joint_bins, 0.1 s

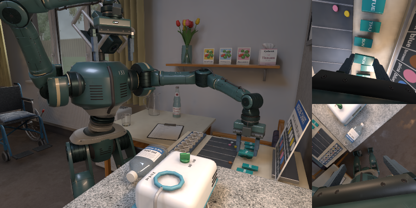R joints 152 20 -110 87 -33 99 -119, 347 -64 1284, 0 0 -100, 0 -100 0, 110. L joints 96 47 -112 61 102 -77 -59, 566 405 910, 0 0 -100, 94 34 0, 55. Torso joints 392. Base. Camera 999 -333 1287, -81 54 -23, 56 83 0

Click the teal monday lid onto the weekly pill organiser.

128 128 128 128 128 128 128 255 132 142 128 150 123 127 139 101 128 128 128 128
